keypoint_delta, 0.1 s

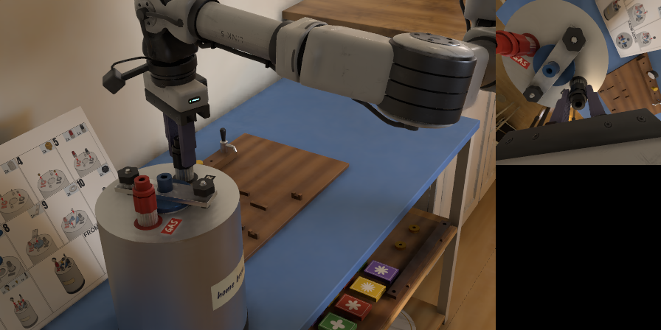R -121 471 845, 0 100 0, -55 0 83, 29. Base. Camera 776, -2 51 86, 100 5 0

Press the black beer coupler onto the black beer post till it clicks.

R500499500512500482488500518 B500500500
